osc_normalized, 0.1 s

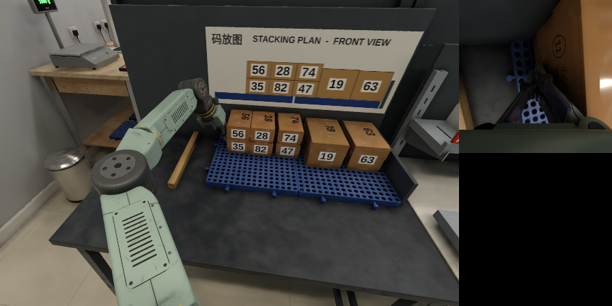R 956 -4 882, 29 -39 -87, -29 -91 31, 0. Base. Head -1 38. Camera 242 -2 1353, 79 -2 -61, -2 -100 0

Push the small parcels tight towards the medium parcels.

[-0.006, -0.038, -0.001, 0.000, 0.000, 0.000, 1.00, 0.000, 0.000, 0.000, 0.000, 0.000]
